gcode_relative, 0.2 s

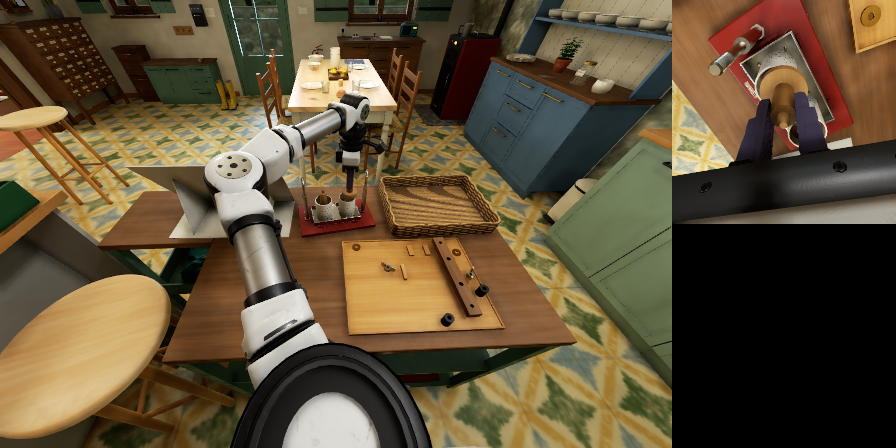R 846 -74 170, -1 0 -100, -99 13 1, 20. Base. Camera 250 -3 608, 68 -3 -73, -4 -100 0

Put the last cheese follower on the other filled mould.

G91 G1 X5.9 Y4.5 Z-0.8 A0.0 B-0.1 C-0.2 S0.0
